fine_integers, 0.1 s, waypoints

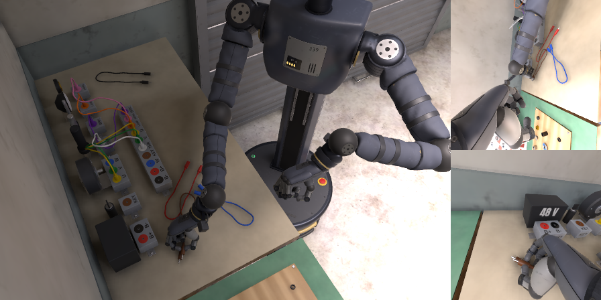R 735 -137 17, 39 22 -90, 37 -93 -7, 2, tips 18 34 107, 18 57 109, 6 45 63, -10 42 56, -22 41 51. L 542 125 214, 54 16 -82, -29 96 0, 11, tips 17 -29 106, 17 -65 108, 6 -44 74, -10 -40 66, -21 -39 60. Base. Camera 1092 172 1214, -52 -24 -82, -41 91 0
73499,-13668,1734,-28755,-5257,-6466,217,1764,3355,10678,1837,5677,10870,634,4465,6303,-1031,4192,5636,-2178,4116,5122,54201,12543,21380,-3658,25183,1188,1061,1699,-2885,10648,1744,-6537,10761,612,-4356,7416,-993,-4048,6605,-2144,-3923,5969,0,0,0

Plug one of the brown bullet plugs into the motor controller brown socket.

71912,-12065,916,-28846,-5327,-6522,0,1864,4055,10378,2037,4977,10470,636,4511,6282,-973,4178,5583,-2110,4034,5189,54215,12631,21412,-3646,25141,1136,1044,1694,-2868,10649,1719,-6538,10752,606,-4382,7369,-996,-4046,6609,-2070,-3918,5935,1,0,4
